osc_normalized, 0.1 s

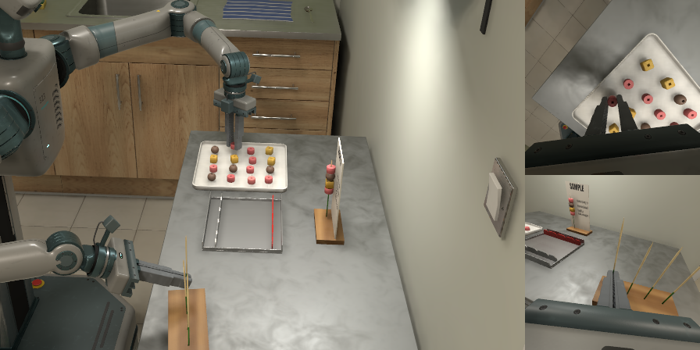R 535 -492 89, 86 26 -44, 29 -96 0, 1. L 601 223 35, 0 0 -100, 80 -60 0, 21. Base. Camera 695 -1573 1005, 0 86 -51, 100 2 3

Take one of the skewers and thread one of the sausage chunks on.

[0.022, 0.085, 0.046, -0.002, -0.006, 0.034, 1.00, 0.009, -0.033, 0.063, 0.000, 0.000, 0.000, 0.69, 0.000, 0.000, 0.000]
